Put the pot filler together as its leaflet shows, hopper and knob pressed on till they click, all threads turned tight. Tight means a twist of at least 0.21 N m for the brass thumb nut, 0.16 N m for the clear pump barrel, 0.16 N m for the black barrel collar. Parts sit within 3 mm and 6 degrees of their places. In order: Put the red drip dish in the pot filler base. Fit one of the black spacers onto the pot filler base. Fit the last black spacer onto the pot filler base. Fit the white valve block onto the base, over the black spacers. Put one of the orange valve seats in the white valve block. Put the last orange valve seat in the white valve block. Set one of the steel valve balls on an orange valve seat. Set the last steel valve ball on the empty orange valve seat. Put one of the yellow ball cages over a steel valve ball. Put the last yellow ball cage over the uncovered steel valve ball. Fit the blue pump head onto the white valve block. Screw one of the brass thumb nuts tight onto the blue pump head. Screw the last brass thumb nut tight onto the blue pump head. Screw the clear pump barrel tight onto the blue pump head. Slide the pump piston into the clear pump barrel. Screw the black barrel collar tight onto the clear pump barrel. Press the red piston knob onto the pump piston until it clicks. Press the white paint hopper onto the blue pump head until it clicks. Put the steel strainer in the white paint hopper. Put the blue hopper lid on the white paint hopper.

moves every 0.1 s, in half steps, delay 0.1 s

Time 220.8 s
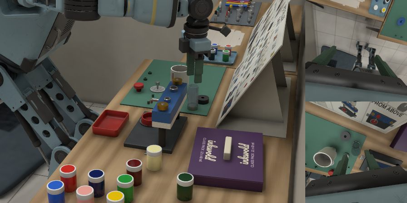C527 R527651588499600499531499405048e452590574 L502590739500600499475499403110e493565810

R499538499
R499542499
R500538500
R500532500
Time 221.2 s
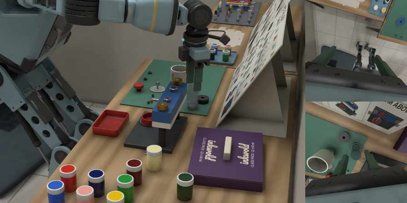C527 R527658588499600499531499405048e453593574 L502590739500600499475499403110e493565810

R500518500
R500506500
hold
hold
R500500500500500500477
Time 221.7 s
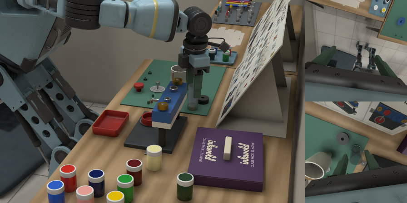C527 R527662588499600499531499405048e453595574 L502590739500600499475499403110e493565810

hold
hold
hold
hold
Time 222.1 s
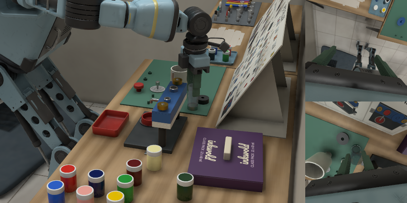C527 R527662588499600499531499405031e453595574 L502590739500600499475499403110e493565810

hold
R500492500500500500490
R500476500
R499452499500494500500
R496432493500484500500
R493420487500470500500
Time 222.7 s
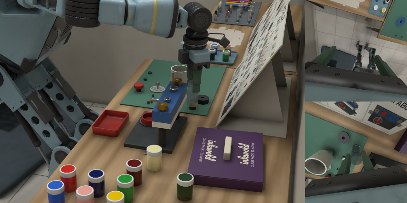C527 R527657588499600499532499405031e452593574 L502590739500600499475499403110e493565810

R490420482500456500500
R489428477500446500500
R486436475500440500500e486470492
R487444473500434500500
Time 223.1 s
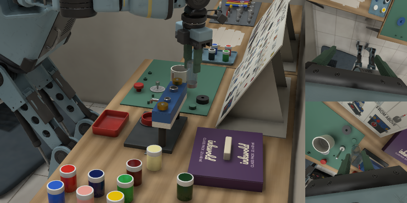C527 R525641584500600499559499419031e449587572 L502590739500600499475499403110e493565810

R486448472499432501500
R484454470499430501500
R486458472500428500500
R484464470500428500500
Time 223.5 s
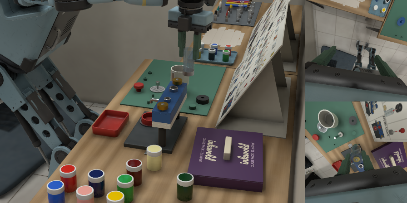C527 R522629578500600499591500458031e446582571 L502590739500600499475499403110e493565810

R484466470500428500500
R484470470500426500500
R483474469499424501500
R483480469499424501500e489490494
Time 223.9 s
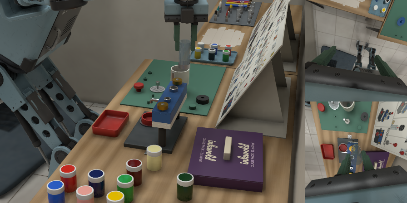C527 R518622572500600500599500511031e443581569 L502590739500600499475499403110e493565810

R484484470500424500500e484492493
R483492469500424500500e486498492
R483500466500422500500e484506490
R484516470500426500500e483512489
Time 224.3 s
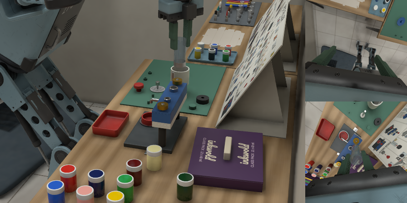C527 R514618565500600500578500562031e440580567 L502590739500600499475499403110e493565810

R487534473500434500500e483514489
R489546480499450501500
R493546490500472500500
R497534497500488500500
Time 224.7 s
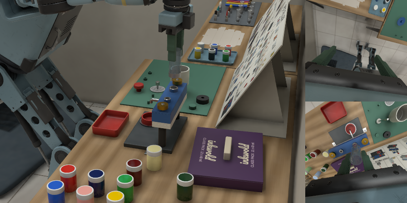C527 R511625560499600500541500591031e436583565 L502590739500600499475499403110e493565810

R500516500500496500500
R500502500
hold
hold
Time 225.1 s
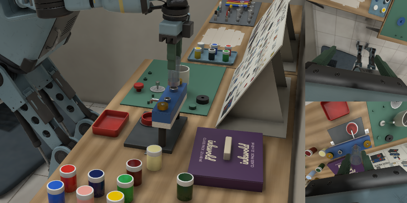C527 R511629559499600500536500593031e435585564 L502590739500600499475499403110e493565810

R500502500
R500504500
R500508500
R500508500
R500510500
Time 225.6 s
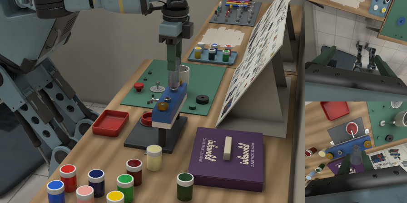C527 R511630559499600500536500593031e435585564 L502590739500600499475499403110e493565810

R500510500
R500510500
R500508500
R500506500
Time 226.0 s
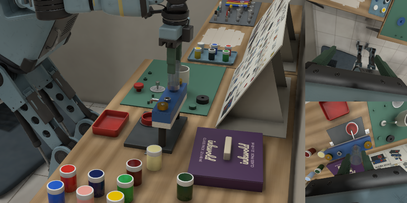C527 R511632559499600500536500593031e435586564 L502590739500600499475499403110e493565810

hold
hold
R500502500503522500504
R500504500503548500500
R500504500501576501500
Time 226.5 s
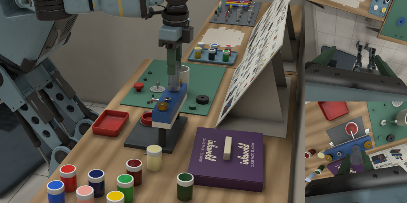C527 R511633559499600500541500591031e435586564 L502590739500600499475499403110e493565810

R500504500501596501500
R500504500501606501500
R500504500501608501500e500496500
R500504500501610501500
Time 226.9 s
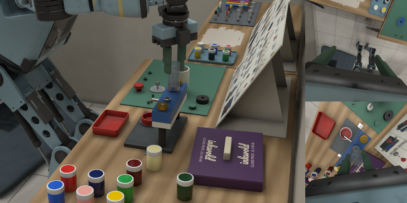C527 R511633559499600500588501548031e435587564 L502590739500600499475499403110e493565810

R500504500501610501500
R500504500503608500500
R500504500503608500500e499494501 Le499500501
R500504500501608501500
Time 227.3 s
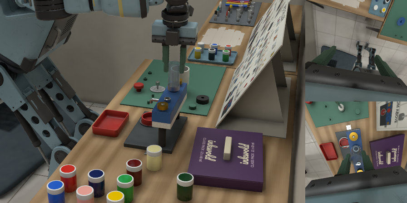C527 R511633559499600500595500470031e435586564 L502590739500600499475499403110e493565810

R500504500501608501500
R500504500501608501500
R500504500501608501500
R500504500503608500500
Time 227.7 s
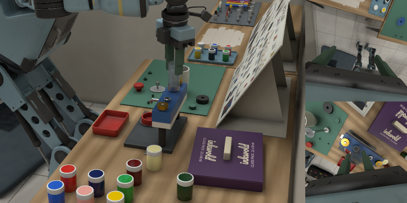C527 R511633559499600500545500411031e435585564 L502590739500600499475499403110e493565810

R500504500503608500500e499494501
R500504500503608500500
R500504500503608500500
R500504500503608500500
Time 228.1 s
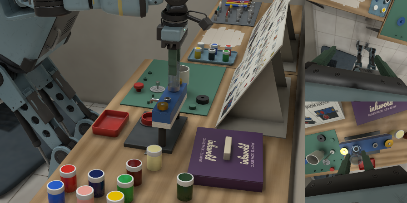C527 R511633559500600500467500405031e435584564 L502590739500600499475499403110e493565810

R500504500503608500500
R500504500503608500500
R500504500503608500500e501492501
R500504500503608500500
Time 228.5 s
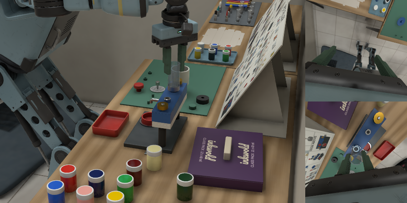C527 R511633559499600499409499458031e435584564 L502590739500600499475499403110e493565810

R500504500503608500500
R500504500503608500500
R500504500503608500500
R500504500503608500500
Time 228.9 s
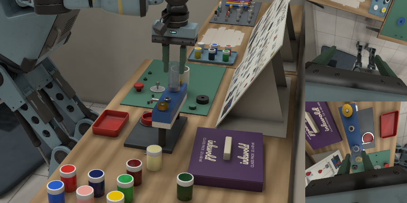C527 R511633559499600500406499535031e435583564 L502590739500600499475499403110e493565810

R500504500503604500500e497496500
R500504500503586500500
R500504500503562500500
R500504500503534500500
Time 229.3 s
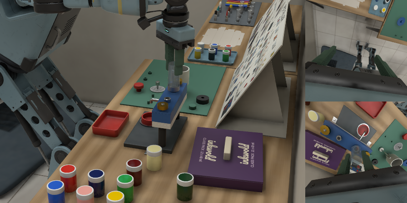C527 R511633559499600500454500589031e435583564 L502590739500600499475499403110e493565810

hold
hold
R500500500500500500500
hold
hold
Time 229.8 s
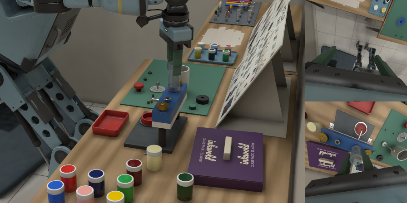C527 R511633559499600500468500595031e435583564 L502590739500600499475499403110e493565810

hold
R500502500503476500510
R500502500503450500500
R500502500500422500500
R500500500499402499500
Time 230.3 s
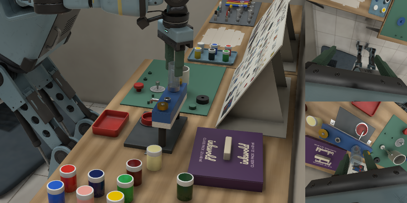C527 R511633559499600501452499588041e435583564 L502590739500600499475499403110e493565810

R500500503501392499500
R500500500501392499500
R500500500499390499500e500500500
R500500500499390499500
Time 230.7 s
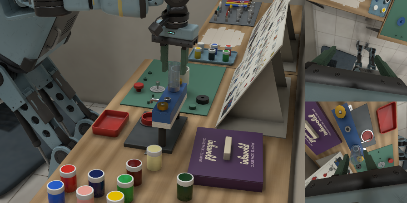C527 R511633559499600501405499531041e435585564 L502590739500600499475499403110e493565810

R500500500499390499500
R500500500500390500500
R500500500500390500500e501500501
R500502500501390499500
